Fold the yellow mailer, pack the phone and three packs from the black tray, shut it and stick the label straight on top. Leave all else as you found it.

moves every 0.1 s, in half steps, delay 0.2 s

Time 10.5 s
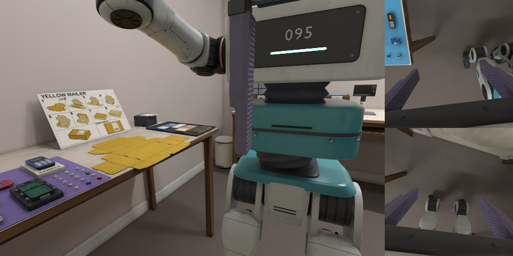C513 R530511290500600500411500546128e478459341 L626508294500600500411500546128e690447333

R498500500 B500500451
B500500446
B500500441
B500500437
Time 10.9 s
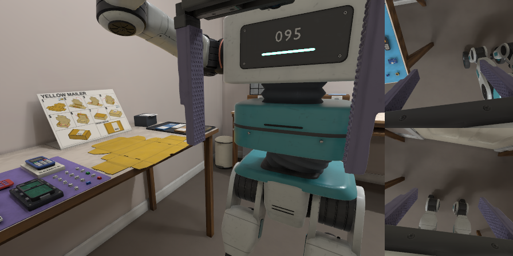C513 R517511297500600500418500557128e472459355 L612508288500600500418500557128e681447317

B500500434
B500500431
B500500427
L498500498 B500500424
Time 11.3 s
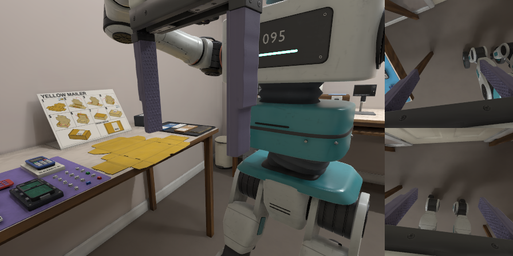C513 R500511309500600500431500572128e467459375 L591508283500600500431500572128e665447298

R498500502 B500500422
B500500421
B500500419
B500500418
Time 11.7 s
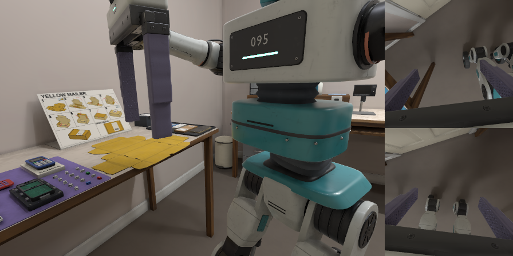C513 R483511329500600500449500586128e466459401 L565508281500600500449500586128e640447279

B500500418
B500500417
B500500417
B500500418
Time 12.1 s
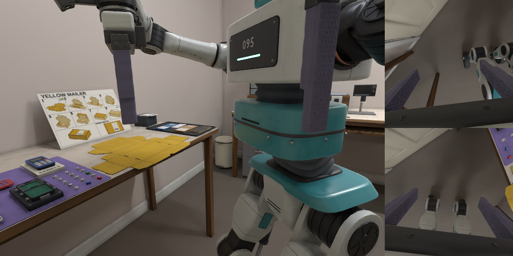C513 R470511354500600500473500596128e472459428 L538508287500600500473500596128e609447266

B500500420
B500500421
B500500423
B500500426
